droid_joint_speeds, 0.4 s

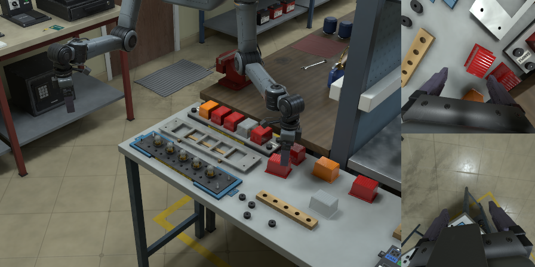R joints 20 1 -2 87 5 -107 35, 540 -246 208, 0 0 -100, -63 -78 0, 94. L joints -1 1 48 94 18 -96 43, 280 558 104, 0 -1 -100, -95 -32 0, 91. Torso joints 668. Base. Camera 1625 1054 1154, -70 -45 -56, -53 85 -1

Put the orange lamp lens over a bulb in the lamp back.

[0.00, 0.00, 0.00, 0.00, 0.00, 0.00, 0.00, 0.00, 0.15, 0.29, 0.43, -0.40, 0.53, 0.05, 0.60, 0.04, 0.000, 0.000, 0.000, 0.000]
